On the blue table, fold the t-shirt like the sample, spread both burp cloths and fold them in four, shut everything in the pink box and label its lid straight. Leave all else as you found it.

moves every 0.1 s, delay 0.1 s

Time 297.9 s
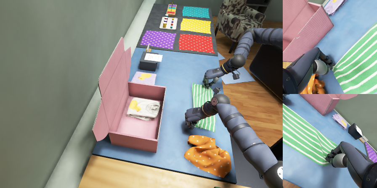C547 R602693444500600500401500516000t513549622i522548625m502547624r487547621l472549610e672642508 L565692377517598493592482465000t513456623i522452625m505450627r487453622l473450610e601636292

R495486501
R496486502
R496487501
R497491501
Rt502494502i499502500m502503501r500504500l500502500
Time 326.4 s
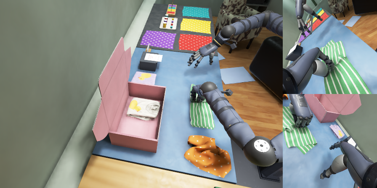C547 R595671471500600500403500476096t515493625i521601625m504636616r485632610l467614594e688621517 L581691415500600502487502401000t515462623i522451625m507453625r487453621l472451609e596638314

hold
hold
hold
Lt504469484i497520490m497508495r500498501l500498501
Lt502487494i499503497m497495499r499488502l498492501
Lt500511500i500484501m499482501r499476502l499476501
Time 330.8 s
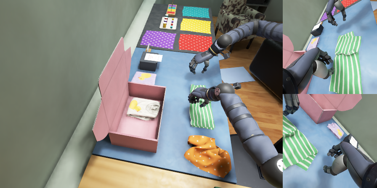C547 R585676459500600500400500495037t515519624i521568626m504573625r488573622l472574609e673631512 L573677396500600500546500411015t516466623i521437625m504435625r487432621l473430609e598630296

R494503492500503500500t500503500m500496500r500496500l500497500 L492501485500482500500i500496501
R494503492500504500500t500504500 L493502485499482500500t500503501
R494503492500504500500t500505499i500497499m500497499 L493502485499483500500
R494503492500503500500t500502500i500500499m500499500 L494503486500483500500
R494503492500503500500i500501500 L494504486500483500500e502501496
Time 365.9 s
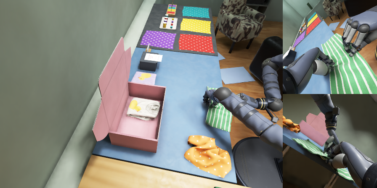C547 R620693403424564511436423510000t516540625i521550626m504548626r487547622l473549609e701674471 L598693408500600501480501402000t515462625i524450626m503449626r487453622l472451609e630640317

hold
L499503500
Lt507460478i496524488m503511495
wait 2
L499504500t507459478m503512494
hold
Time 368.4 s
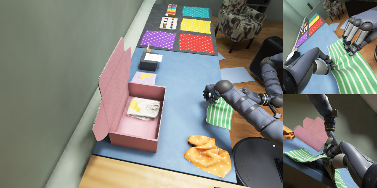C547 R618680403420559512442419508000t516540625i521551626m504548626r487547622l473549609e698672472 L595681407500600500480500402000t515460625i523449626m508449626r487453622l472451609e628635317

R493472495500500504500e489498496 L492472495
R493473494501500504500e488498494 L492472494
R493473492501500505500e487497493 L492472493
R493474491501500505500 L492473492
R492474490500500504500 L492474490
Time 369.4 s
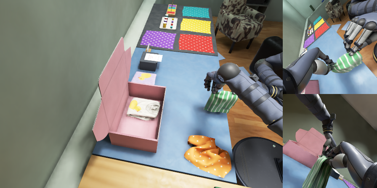C547 R609652393413548513452413507000t516540625i521550626m504548626r487547622l473549609e683669463 L586652397500600500480500402000t515460625i523449626m508449626r487453622l472451609e625621313

R495487490501500501500 L495486490
hold
hold
hold
hold
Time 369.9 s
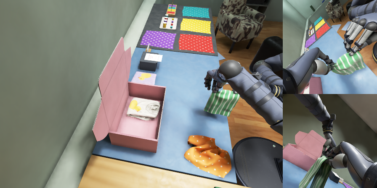C547 R608647389413547514453412506000t516540625i521550626m504548626r487547622l473549609e679668458 L585648394500600500480500402000t515460625i523449626m508449626r487453622l472451609e625618312

hold
hold
hold
R502510504499500500500 L502508504
R503519508 L503516509e500504504
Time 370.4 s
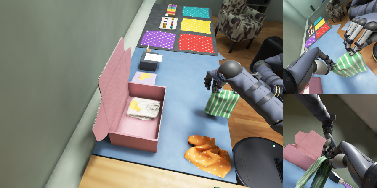C547 R608647389413547513453412507000t516540625i521550626m504548626r487547622l473549609e679668458 L585648394500600500480500402000t515460625i523449626m508449626r487453622l472451609e625618312

R503519512499500501500 L503518513
R504515515 L503514516
R504514519 L504513519
R504513521e512495522 L505512521
R504512520500500499500 L505513520
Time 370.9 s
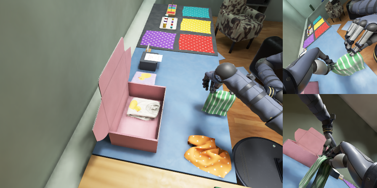C547 R610657397412547513454412508000t516540625i521550626m504548626r487547622l473549609e686669465 L587656402500600500480500402000t515460625i523449626m508449626r487453622l472451609e625621317

R504513519 L504514519
R504515518500500499500 L503514518
R504515518500500498500 L504515517
R504515518 L504516517
R503516517500500498500 L503516517
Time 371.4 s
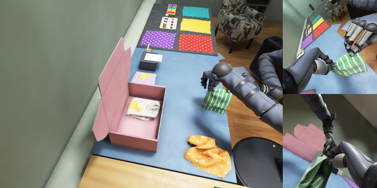C547 R612664408414549513452413508000t516540625i521551626m504548626r487547622l473549609e693667475 L589664413500600500480500402000t515460625i523449626m508449626r487453622l472451609e626624325

R503517516 L504516517
R503517516499500498500e510494513 L504517516
R503517515499500498500 L503518515
R503516515500500498500 L503518515
R503517515500500498500 L503517516
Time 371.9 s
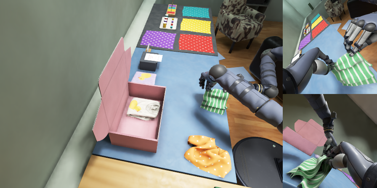C547 R613674416415552512449414508000t516540625i521551626m504548626r487547622l473549609e700665482 L590674421501600500480500402000t515460625i523449626m508449626r487453622l472451609e628628334

R503517516500500498500 L504517515
R503516516500500498500 L504517516e504499517
R504515516499500497500 L504517516e504497517
R504515517499500497500 L503515517e505495520
R503514518500500497500 L504516517e507498522
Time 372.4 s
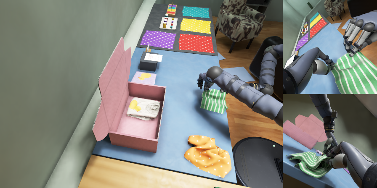C547 R615683425418556511445417509000t516540625i521551626m504548626r487547622l473549609e706662487 L592683430501600500480500402000t515460625i523449626m508449626r487453622l472451609e630629343

R503513518500500497500 L503514518
R504512518500500497500 L503514519
R504511519499500497500 L504512520
R504510519499500497500e507488511 L504510517
R503506512500500498500 L503505510
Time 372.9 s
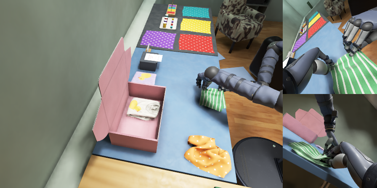C547 R617690435421560511441420509000t516540625i521551626m504548626r487547622l473549609e711658493 L594691440501600500480500402000t515460625i523449626m508449626r487453622l472451609e637629359

hold
hold
hold
hold
hold
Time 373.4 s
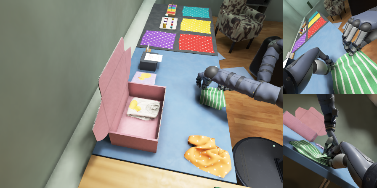C547 R617691437422561511440421509000t516540625i521551626m504548626r487547622l473549609e712655494 L595691442500600500480500402000t515460625i523449626m508449626r487453622l472451609e641628364

R501499509500500499500
R502498516500500498500
R502498513
Rt505540477
hold
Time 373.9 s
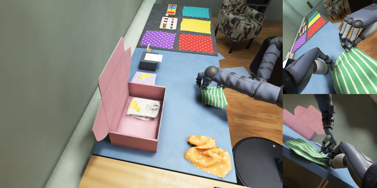C547 R618690442423562511438422509000t516540625i521551626m504548626r487547622l473549609e714652497 L595691442500600500480500402000t515460625i523449626m508449626r487453622l472451609e640628364

hold
R500499500t504536480i498480490m501490493r500501500l500502500
R499498500t502519491i500496498m500501497r500508501l499506501
R498497500t500497498i500507499m500512500r500512501l499515501
R497496500t499488500i499509499m500515500r500514500l500515500
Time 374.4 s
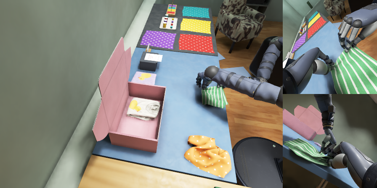C547 R618690442423562511438422509000t516542624i522554626m503550625r487552622l472553610e714652497 L595691442500600500480500402000t515460625i523449626m508449626r487453622l472451609e640628364

R497496500t499485501i499511499m501514500r501511500
R498497501t499489501m501507500r500506499l501505499
Rt500497500i500504500
Ri501500500l500501500
Ri500499500m500499500
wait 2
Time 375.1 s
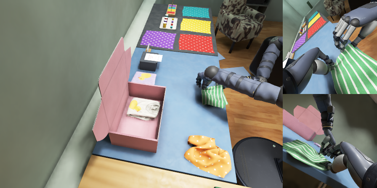C547 R617689442423562511438422509021t515529624i521565625m504565625r487564621l472567609e713652497 L595691442500600500480500402000t515460625i523449626m508449626r487453622l472451609e640628364

R507500498500500499500
R515499497
R518499497500500499500
R517499496500500499500
R516500496
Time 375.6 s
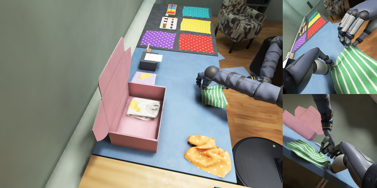C547 R623688441424564511437423509020t515529624i521565625m504564625r487564621l472567609e716651498 L595691442500600500480500402000t515460625i523449626m508449626r487453622l472451609e640628364

R516499496500500498500
R516498495499500495500e503494504
R515496494499500494500
R514494494499500493500
R515493494499500492500
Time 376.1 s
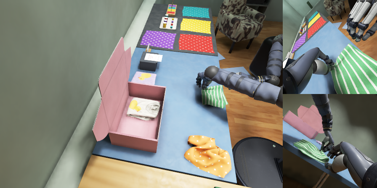C547 R632687439428569510432428510020t515529624i521565625m504564625r487564621l472567609e719649500 L595691442500600500480500402000t515460625i523449626m508449626r487453622l472451609e640628364

R514492493499500492500
R513492493499500493500
R508495495
R502498498
hold
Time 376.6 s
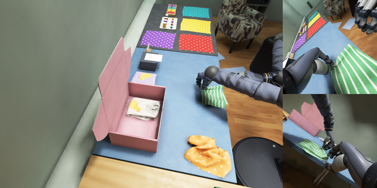C547 R638684436436577509424436511020t515529624i521565625m504564625r487564621l472567609e720647501 L595691442500600500480500402000t515460625i523449626m508449626r487453622l472451609e640628364

hold
Lt506460478
Lt504470486i497516493m497507495r500495501l499496501
R500500500500500499500 Lt501492496i498500498m497497498r500490500l499489501
Lt501508499i499489499m498489499r500488500l499484501
R500500500500500500500 Lt501512500i500487500m498487499r500486500l500489500
Lt501514501i500488499m498488500r500491500l501494499
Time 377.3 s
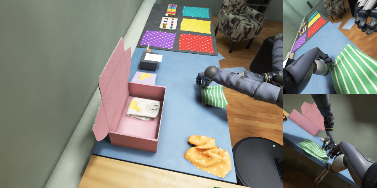C547 R638684436437577509424436511020t515529624i521565625m504564625r487564621l472567609e720647501 L595691442500600500480500402000t515460623i521444626m505444625r487445622l471441610e640628364

L500500500t500507500i500495499m499495500l501496499
Lt500501500i500501500m500500501
Lm500502500
Lt500492499i500501500m500501500r500502500l500503500
Lt501485496i500504498m500503498r500504500l500504500
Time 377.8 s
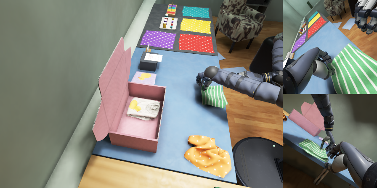C547 R638684436437577509424436511020t515529624i521565625m504564625r487564621l472567609e720647501 L595692442500600500480500402021t515472624i521435626m504435626r487436622l472433609e641628364

Lt501486496i500504498m500503499
Lt500506502i500499501m500500501r500498500l500498500
Lm500498501
Lt499511503
hold
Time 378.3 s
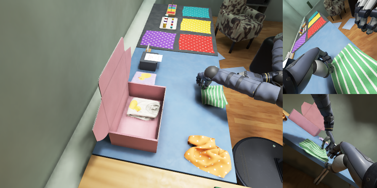C547 R638684436437577509424436511020t515529624i521565625m504564625r487564621l472567609e720647501 L595692442500600500480500402015t516467624i521436625m504436625r487437622l472434609e641628364

hold
L500492499
L501484499
L501482498
L502485497
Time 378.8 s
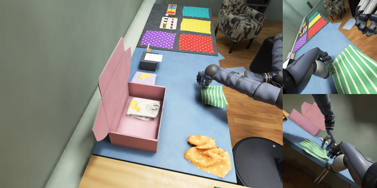C547 R638684436437577509424436511020t515529624i521565625m504564625r487564621l472567609e720647501 L595688442500600500480500402020t515471625i521436626m504435625r487436622l472434609e638627361

L505487496
L509490494
L513492491
L515494490
L511497493e493499483
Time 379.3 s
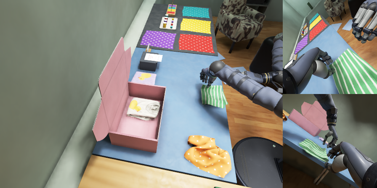C547 R638684436437577509424436511020t515529624i521565625m504564625r487564621l472567609e720647501 L598682439500600500480500402020t515471625i521436626m504435625r487436622l472434609e632627349

Le497497495
L501500501
hold
R501499502500500499500
R504492514500498496500
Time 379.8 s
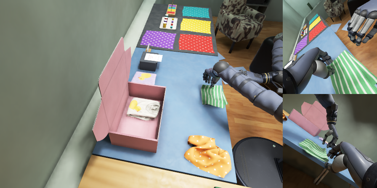C547 R638684436437577509424436511020t515529624i521565625m504564625r487564621l472567609e720647501 L601681438500600500480500402020t515471625i521436626m504435625r487436622l472434609e631627345

R506485527499496492500
R508483534499496490500
R509483535499496490500
R508485535499496490500
R507486534499496489500
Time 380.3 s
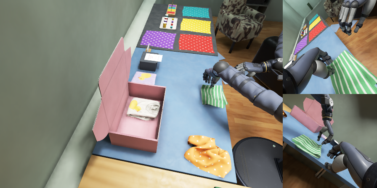C547 R641678449448585505415447507020t515529624i521565625m504564625r487564621l472567609e731625509 L601681438500600500480500402020t515471625i521436626m504435625r487436622l472434609e631627345

R506488535499495489500
R505489537500495489500
R504490538500496489500
R503491537500496489500
R502492536499495489500
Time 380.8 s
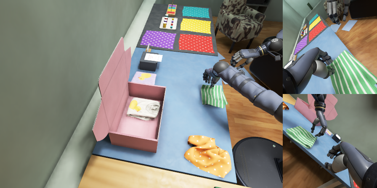C547 R645672469466594501406466500020t515529624i521565625m504564625r487564621l472567609e746602509 L601681438500600500480500402020t515471625i521436626m504435625r487436622l472434609e631627345

R500493534499496490500
R499495523500497494500e498485497
hold
hold
hold
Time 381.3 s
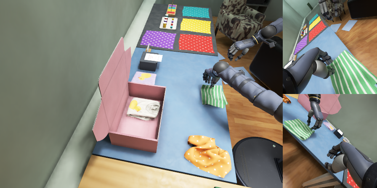C547 R646669483479598499402479494020t515529624i521565625m504564625r487564621l472567609e748592507 L601681438500600500480500402020t515471625i521436626m504435625r487436622l472434609e631627345

hold
R500500500
hold
L501500499 B501500500
L503500499 B502500500
L504500499 B504500500
L504500499 B505500500
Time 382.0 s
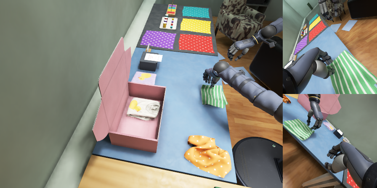C547 R645669483479598499402479494020t515529624i521565625m504564625r487564621l472567609e747592507 L602681437500600500480500402020t515471625i521436626m504435625r487436622l472434609e630627345

L505500498 B506500500
L507500498 B507500500
L509500498 B508500500
L510500498 B510500500
L510500498 B511500500
